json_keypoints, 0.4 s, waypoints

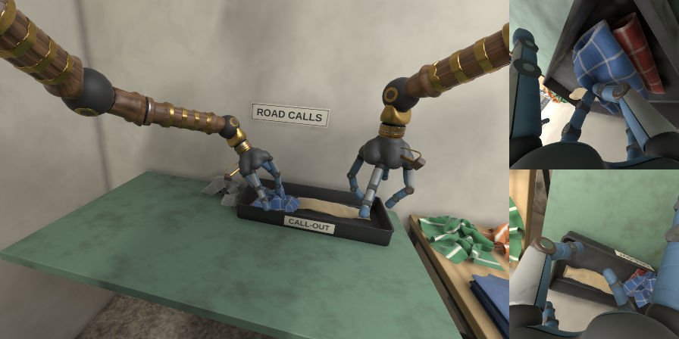R 671 -376 169, 0 0 -100, 34 94 0, 58, tips 0 -39 179, 146 0 158, 0 39 179, -146 0 158. L 779 -72 83, 0 -65 -76, 0 76 -65, 0, tips 0 10 179, 126 0 173, 0 -9 179, -115 0 177. Base. Camera -42 -196 485, 90 22 -36, 26 -96 6
{"right": {"points": [670.6, -375.7, 288.9, 658.0, -412.5, 168.9, 684.2, -339.3, 168.8], "thumb": [0.0, -38.6, 179.0], "index": [146.0, 0.0, 157.5], "middle": [0.1, 38.7, 178.9], "ring": [-146.1, 0.0, 157.5]}, "left": {"points": [779.6, 5.3, 174.5, 779.3, -64.7, 76.4, 779.4, -79.9, 89.3], "thumb": [0.0, 9.7, 179.1], "index": [126.2, 0.2, 172.9], "middle": [0.4, -9.0, 179.1], "ring": [-115.3, 0.1, 176.9]}, "base": [0.0, 0.0, 0.000]}

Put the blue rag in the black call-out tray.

{"right": {"points": [671.0, -376.5, 289.1, 658.5, -412.5, 169.0, 684.0, -339.5, 169.3], "thumb": [0.0, -38.4, 179.0], "index": [146.4, 0.0, 157.7], "middle": [0.1, 38.3, 179.0], "ring": [-146.2, 0.0, 157.3]}, "left": {"points": [777.4, 1.3, 172.2, 778.1, -71.2, 76.0, 778.2, -86.1, 89.4], "thumb": [0.0, -1.0, 173.1], "index": [129.4, 0.2, 170.5], "middle": [0.3, 6.8, 169.7], "ring": [-115.9, 0.1, 177.0]}, "base": [-0.2, -0.6, 0.000]}
